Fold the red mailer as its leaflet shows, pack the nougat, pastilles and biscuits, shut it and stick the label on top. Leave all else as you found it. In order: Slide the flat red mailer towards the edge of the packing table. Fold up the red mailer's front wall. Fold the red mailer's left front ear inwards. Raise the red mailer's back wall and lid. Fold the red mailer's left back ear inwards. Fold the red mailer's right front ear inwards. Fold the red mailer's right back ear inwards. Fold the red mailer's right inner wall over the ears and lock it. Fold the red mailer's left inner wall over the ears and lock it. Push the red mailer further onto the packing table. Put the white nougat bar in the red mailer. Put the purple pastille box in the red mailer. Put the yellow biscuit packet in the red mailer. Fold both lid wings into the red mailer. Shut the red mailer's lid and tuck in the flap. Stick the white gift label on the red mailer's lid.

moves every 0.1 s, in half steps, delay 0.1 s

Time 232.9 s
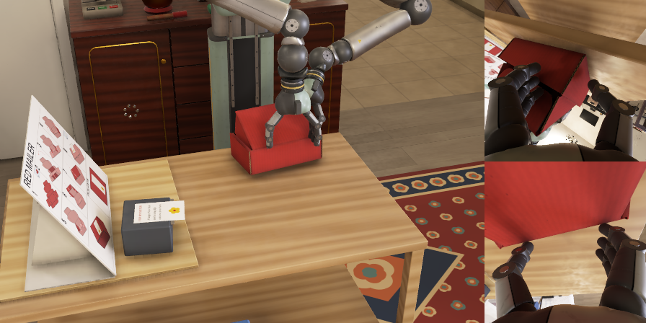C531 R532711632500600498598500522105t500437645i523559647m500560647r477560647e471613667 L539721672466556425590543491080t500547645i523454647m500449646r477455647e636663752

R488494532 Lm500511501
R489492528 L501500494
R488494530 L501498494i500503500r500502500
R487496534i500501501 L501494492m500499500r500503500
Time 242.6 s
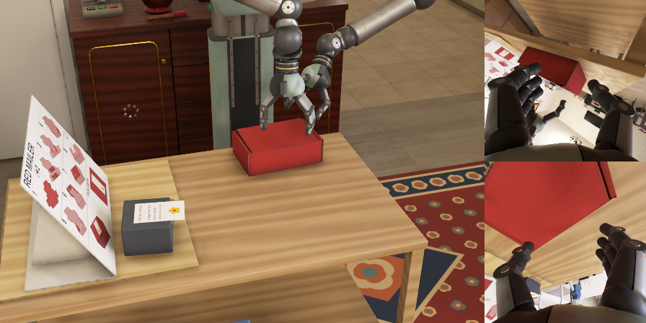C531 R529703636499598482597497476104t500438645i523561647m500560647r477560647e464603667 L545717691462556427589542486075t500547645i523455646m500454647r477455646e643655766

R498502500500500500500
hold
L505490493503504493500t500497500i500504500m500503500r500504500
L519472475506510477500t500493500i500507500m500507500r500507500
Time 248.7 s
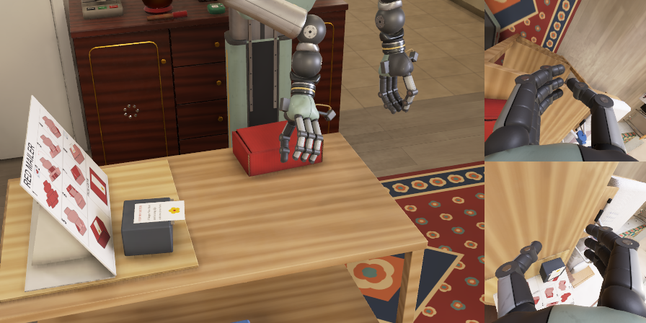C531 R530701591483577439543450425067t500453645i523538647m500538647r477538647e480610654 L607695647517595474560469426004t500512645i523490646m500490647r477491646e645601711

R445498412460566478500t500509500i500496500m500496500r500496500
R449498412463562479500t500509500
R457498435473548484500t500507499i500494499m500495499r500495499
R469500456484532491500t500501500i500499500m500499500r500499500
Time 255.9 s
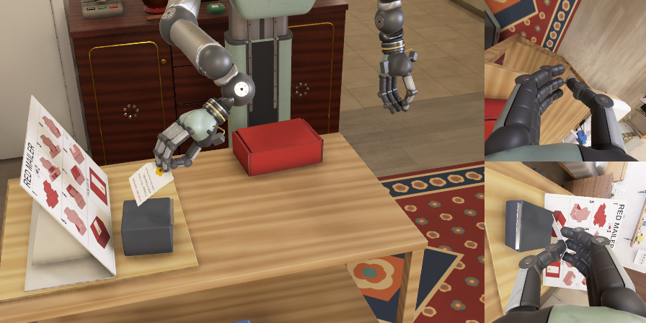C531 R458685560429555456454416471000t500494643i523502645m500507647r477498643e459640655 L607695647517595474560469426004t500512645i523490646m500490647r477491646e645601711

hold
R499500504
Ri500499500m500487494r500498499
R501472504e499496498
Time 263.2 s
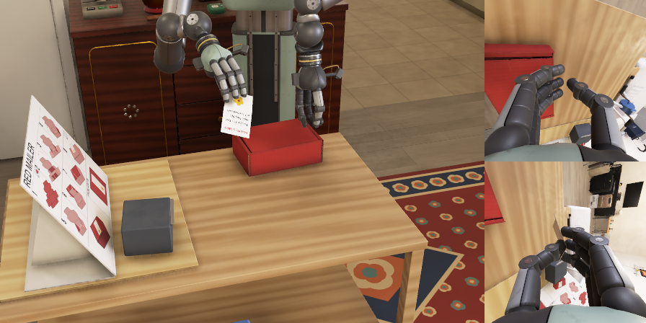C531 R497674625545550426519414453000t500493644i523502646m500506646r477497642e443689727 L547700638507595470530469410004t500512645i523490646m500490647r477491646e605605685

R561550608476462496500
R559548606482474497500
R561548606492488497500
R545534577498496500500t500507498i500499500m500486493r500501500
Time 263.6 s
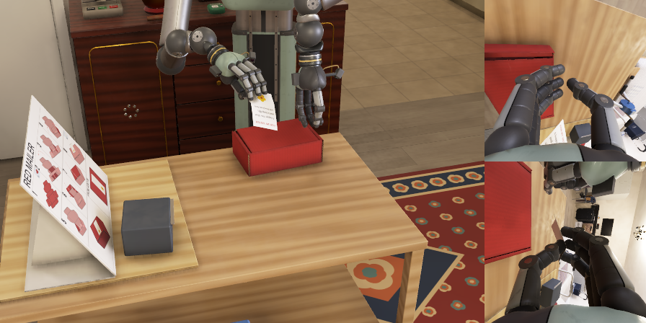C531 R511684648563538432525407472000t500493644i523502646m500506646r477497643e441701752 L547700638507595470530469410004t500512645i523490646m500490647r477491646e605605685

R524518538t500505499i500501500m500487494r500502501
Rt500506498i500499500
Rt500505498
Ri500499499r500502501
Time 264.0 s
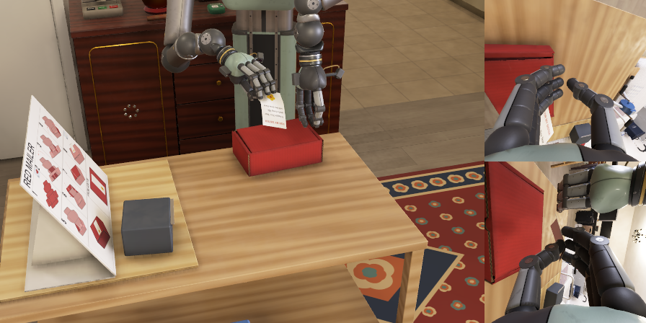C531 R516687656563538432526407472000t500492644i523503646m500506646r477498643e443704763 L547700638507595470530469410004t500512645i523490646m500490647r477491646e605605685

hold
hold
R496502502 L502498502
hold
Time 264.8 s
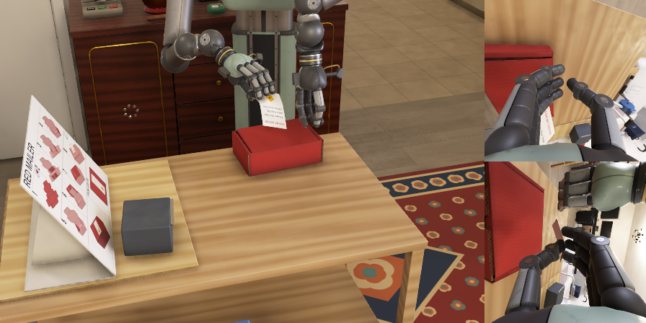C531 R515688655563538432526407472000t500492644i523503646m500506646r477500644e443704763 L547700638507595470530469410004t500512645i523490646m500490647r477491646e605604685

R504552504
R502548506
R495542510
R487538515
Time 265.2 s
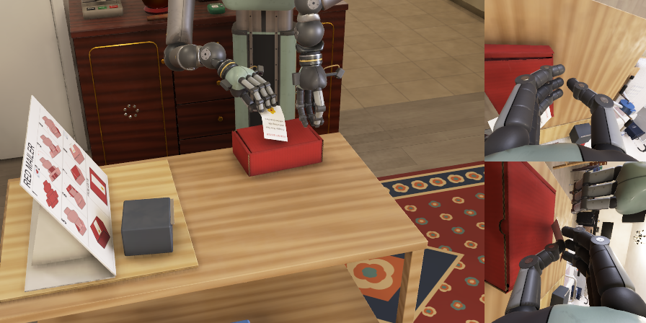C531 R516698656564538433526407472000t500492644i523503646m500506646r477500644e445705769 L547700638507595470530469410004t500512645i523490646m500490647r477491646e605605685

R485532515
R489530513
R491528511
R493528510
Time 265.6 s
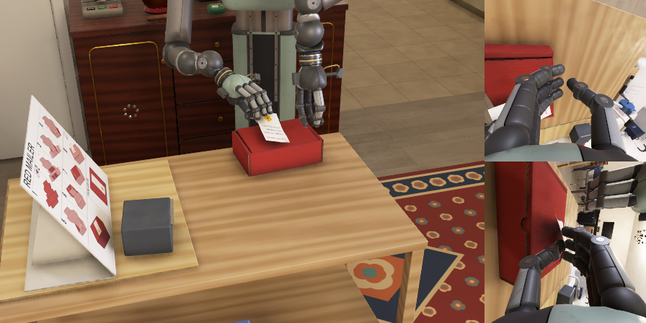C531 R514705659564538433526407472000t500492644i523503646m500506646r477500644e443705775 L547700638507595470530469410004t500512645i523490646m500490647r477491646e605605685

R493526508
R493524508
R496516506
hold
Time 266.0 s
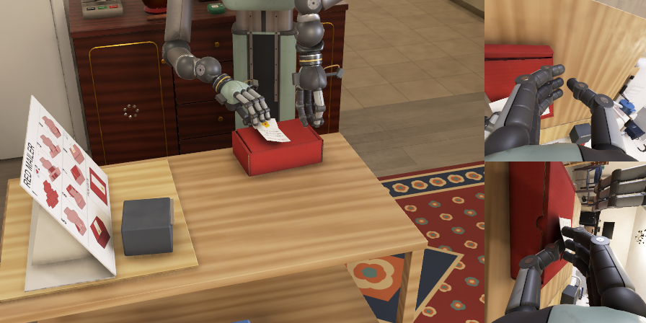C531 R512710660564538433526407472000t500492644i523503646m500506646r477500644e442705778 L547700638507595470530469410004t500512645i523490646m500490647r477491646e605605685

hold
R502502498500504500500t500507497r500499500 L466512504512500503500
R502502496500508500500t500508496i500497499m500486492r500498499 L430524503524500506500
Rt500510495m500485492 L414528502528500506500
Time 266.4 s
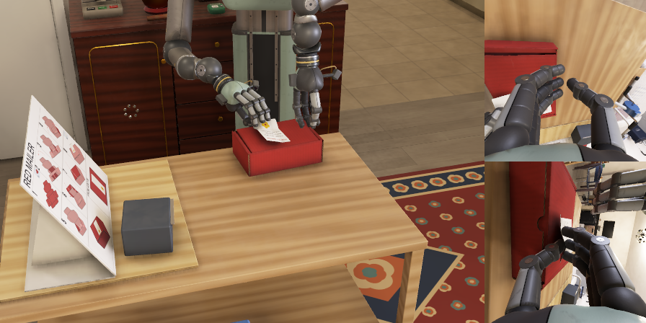C531 R512710660562538432525407472000t500493644i523503646m500506646r477500644e443705779 L543702638506597476530475408004t500512645i523490646m500490647r477490646e603605684

Rt500509496r500498499 L416528505528500506500e409510478
R500500500498502500500t500510496i500496499m500484492r500498499 L422528505526500508500e409502484
L434526504522500507500e425512489
L460526503514500505500e450516495
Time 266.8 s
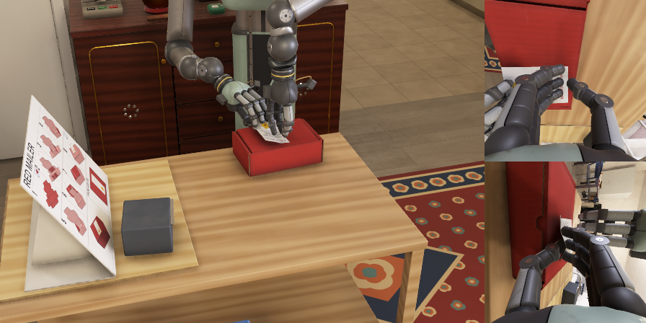C531 R512710659561538430525407472000t500493644i523503646m500506646r477499644e445705780 L525708639501600496531496405004t500512645i523490646m500490647r477490646e584608679

L486528503e474514498
Re502502494 L500528502e492516497
Rt500508496i500497498m500488494 L504528500
R500500502t500504498i500497499m500497498r500499500 L504524500r500498501
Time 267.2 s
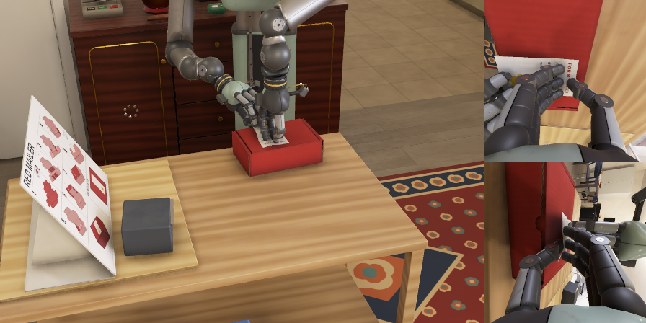C531 R512710659561537430524407472000t500491645i523505647m500504646r477498643e445706780 L521712639499600500531500405003t500511645i523490646m500490647r477491646e577612678

R500498502t500502499i500497499m500502500r500501500 L504518502
R500494502t500502499i500497499m500503501
R500494502t500502499i500498499m500503501r500502500
Rt500502499i500499499r500502501 Lt500504502i500500501
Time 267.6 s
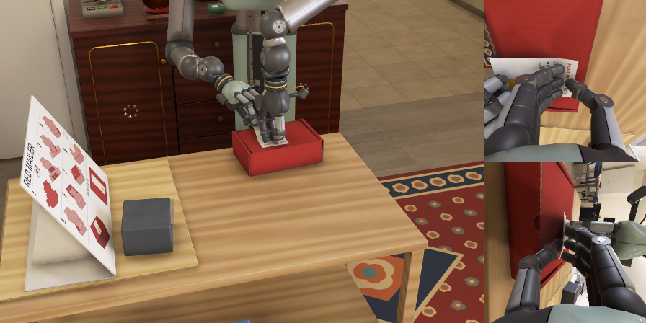C531 R512709659561537430524407472000t500489646i523507648m500506646r477499643e445705780 L521713639499600500531500405002t500509644i523490646m500490646r477490646e577613678

Rt500500498i500501498m500504500r500504500
Rt500496498i500506498m500507500r500510501 Lt500505502
Rt500494498i500509499m500507500r500512502
R498500506t500494498i500507500r500511502 Lt500505503i500499501r500500501
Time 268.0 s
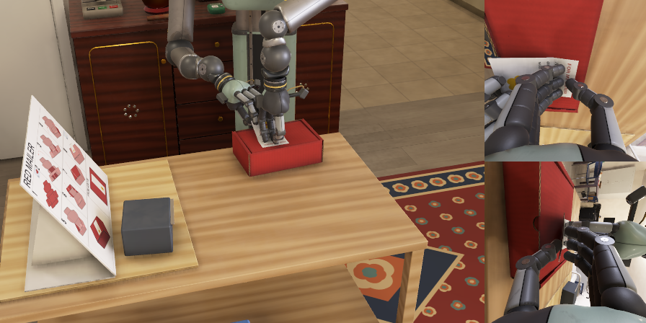C531 R512709659561537430525407472008t500485645i523510646m500511646r477505644e445705780 L521713639500600500531500405002t500510644i523491646m500490646r477490647e577612678

R495500510t500496498r500507502 Lt500506503r500500501
R493500514 Lr500501500
R493500516r500502501 Lr500500499
R493502518t500504498 Lt500507503
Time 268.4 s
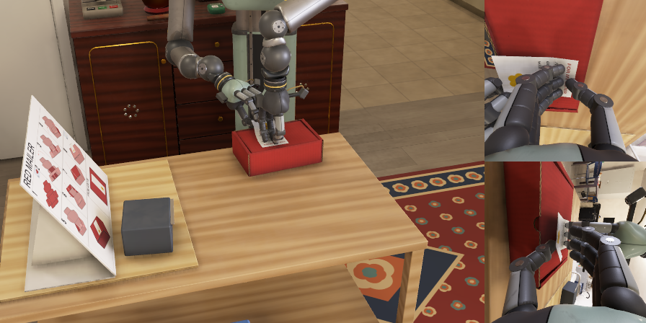C531 R512709660561537430524407472020t500477645i523515646m500514646r477514646e445705781 L521713639499600500531500405002t500509644i523490647m500490647r477490647e577612678

R493502518t500505498 Li500499501
R491500519t500506498r500501500 Lt500508504r500500501
R489500517t500504500 Lt500509504
R485504521t500503501 L506516500i500499500
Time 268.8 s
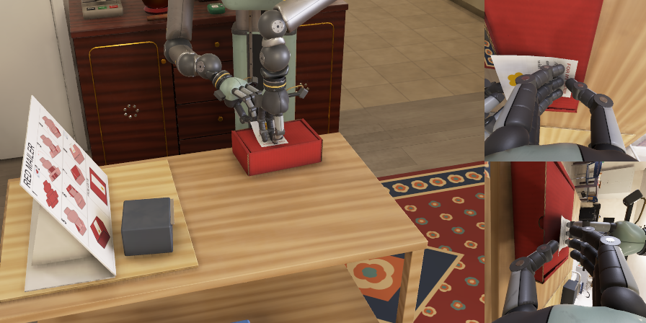C531 R510709664561537430525407472016t500481644i523515646m500515646r477515646e444705784 L520713640500600500531500405002t500510644i523490647m500490647r477490647e576613678

R476500531 Lt500509504
R470488536 Lt500510504
R467474540 Lr500500499
R467458540 Lt500511504
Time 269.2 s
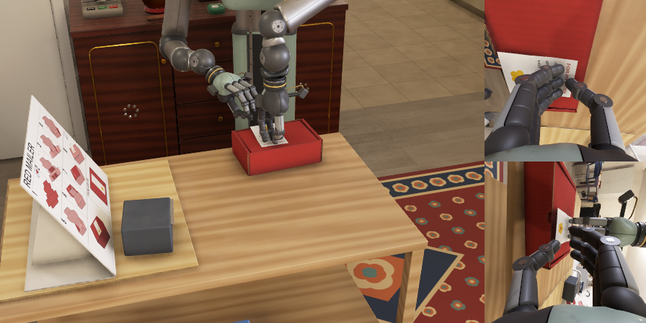C531 R505707670561537430525407472014t500483645i523515646m500515646r477515646e439703789 L521713639500600500531500405002t500509644i523490647m500490647r477490647e577613678

R470448536 Lt500512504
R482466523
Lt500513504
R502502500500498500500
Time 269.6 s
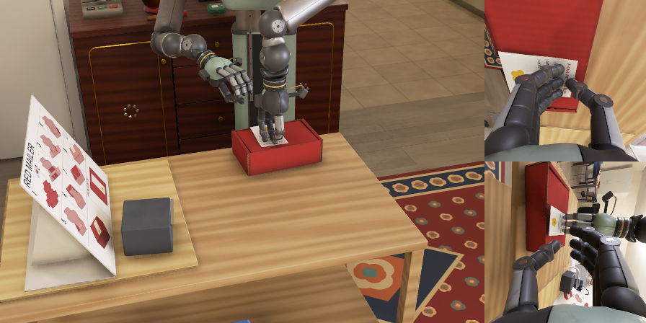C531 R499698677561538430525407472013t500483645i523515646m500515646r477515646e431701793 L520713639500600500531500405002t500510644i523490647m500490647r477490646e577613678

hold
Lt500513505r500500501
Lt500514505i500500501
hold
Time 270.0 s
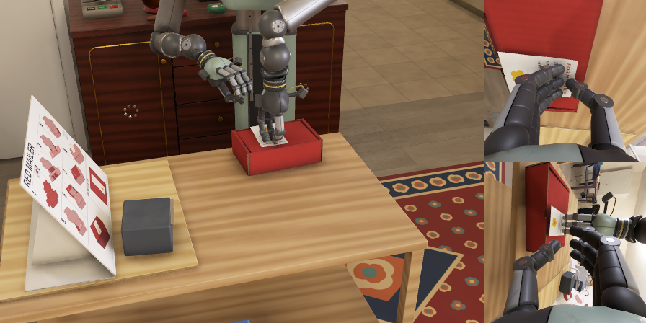C531 R499698677561537430525407472013t500483645i523515646m500515646r477515646e431701793 L520713639500600500531500405002t500510644i523490646m500490647r477490647e577613678

R502502498 Lt500514505
R502504496 Lt500514505
Lt500515505i500499500
hold
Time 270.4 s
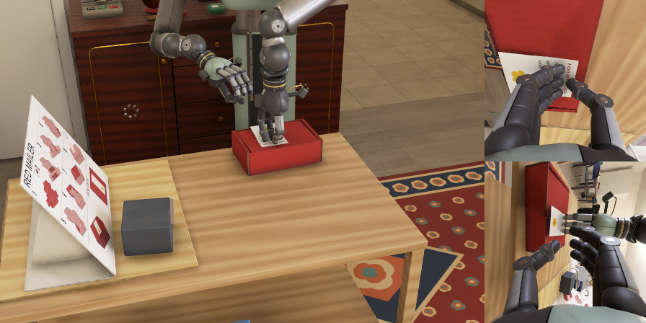C531 R499699676561537430525407472013t500483645i523515646m500515646r477515646e431701792 L520713640500600500531500405003t500511644i523490647m500490647r477490647e577613678

hold
hold
hold
R480490503494500498500t500496500i500504500m500504500r500504500 L508502499t500518504i500497500m500497500r500497500
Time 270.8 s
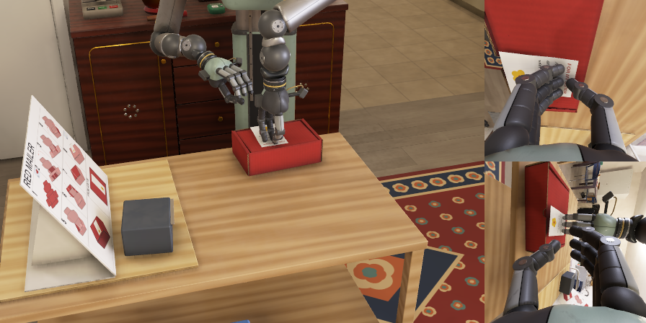C531 R499699676561537430525407472013t500483645i523515646m500515646r477515646e431701792 L520713640500600500531500405003t500511644i523490647m500490647r477490647e577613678

R457476507488500497500t500492500i500507500m500508500r500508500e478486525 L506488500t500523504i500494500m500493500r500493500
R449472511484500497500t500489500i500510500m500511500r500510500e474484530 L502488506t500522502i500491500m500490500r500490500
R449470513484500497500t500488500i500511500m500512500r500511500e470482528 L495492514500502500500t500512499i500489500m500489500r500489500
R449470513484500497500t500488500i500512500m500512500r500512500 L495496518500504500500t500502497i500488500m500488500r500489500
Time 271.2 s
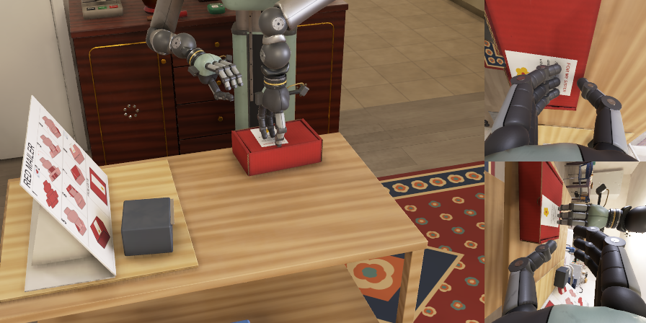C531 R490694677562530427523405480030t500476645i523523646m500523646r477523646e427698797 L521711640500600500531500405031t500531648i523483647m500483647r477483647e577611678

R453474511484500497500t500488500i500512500m500512500r500512500 L495498516500504500500t500497497i500491500r500491500
R474486506t500488500i500512500m500512500r500512500 L495502514500504500500
R492496501t500488500i500511500m500511500r500511500 L495504514
L497514510500502500500
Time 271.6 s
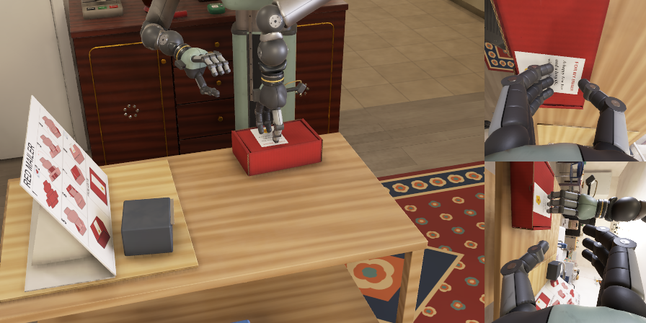C531 R482688679562523425521403488057t500462645i523537646m500537647r477537647e422695803 L519711643500600500528500404039t500530645i523473647m500473647r477473647e578611678

L502524504
L502518502
hold
L500496506
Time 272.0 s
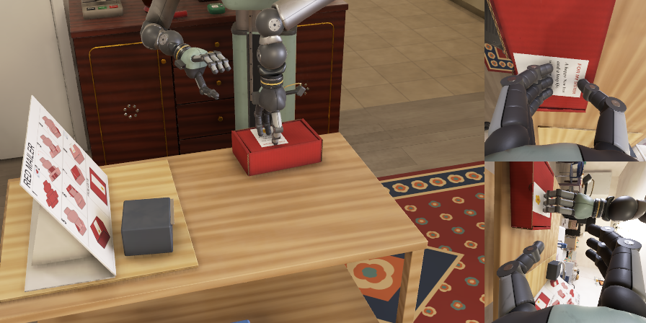C531 R482688679562523425521403488069t500456645i523543646m500543647r477542647e422695803 L519713644500600500528500404039t500529644i523473647m500473647r477472647e577612678

L499486508
L497488514
L497500522
L499514518
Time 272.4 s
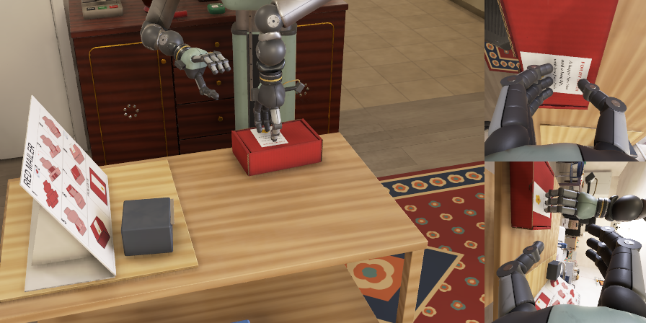C531 R482689678562523425521403488069t500456645i523543646m500543647r477543646e422695803 L518711646500600500528500404039t500530645i523473647m500473647r477472647e578611678

L502520506
L502514500
L500506502
L500494506
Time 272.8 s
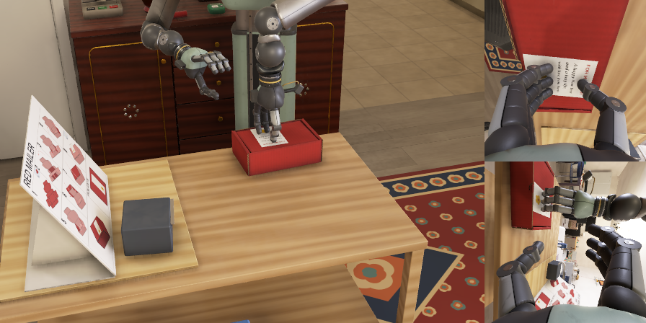C531 R482689679562523425521403488069t500456645i523543646m500543647r477543646e422695803 L518713647500600500528500404038t500529644i523473647m500473647r477472647e578612678

L499484508
L497488514
L497502522
L497514518
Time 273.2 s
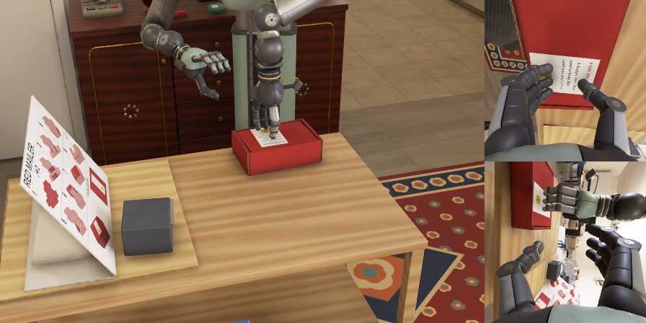C531 R482689678562523425521403488069t500456645i523543646m500543647r477543646e422695803 L517711649500600500528500404039t500530645i523473647m500473647r477472647e579611678

L499520508
hold
hold
L500494504
